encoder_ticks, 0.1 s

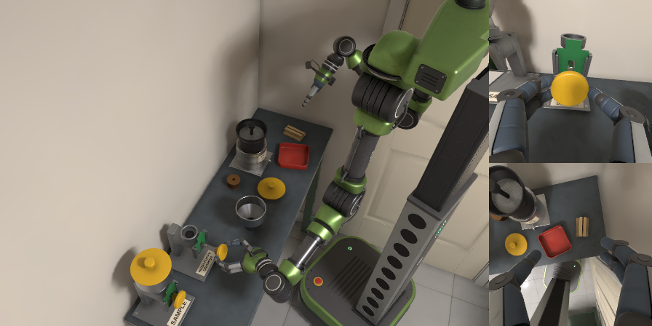R joints -13 4 125 43 -105 101, 482 -48 302, 33 9 -94, 27 -96 0, 90, tips 0 -54 146, 12 53 147, -12 53 147. L joints 94 4 69 72 -108 -13, 282 620 135, 90 37 -25, 38 -93 0, 46, tips 0 32 144, 12 -32 146, -12 -31 146. Torso joints 817. Base. Camera -268 1051 1376, 48 -46 -75, -70 -71 -1
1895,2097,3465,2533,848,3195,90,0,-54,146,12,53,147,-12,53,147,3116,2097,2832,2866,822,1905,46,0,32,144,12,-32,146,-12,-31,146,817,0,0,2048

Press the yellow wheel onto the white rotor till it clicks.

1895,2097,3464,2533,848,3196,90,0,-54,146,12,53,146,-12,53,147,3106,2121,2755,2906,833,1826,31,0,-4,129,12,-1,136,-12,-1,136,817,0,0,2048
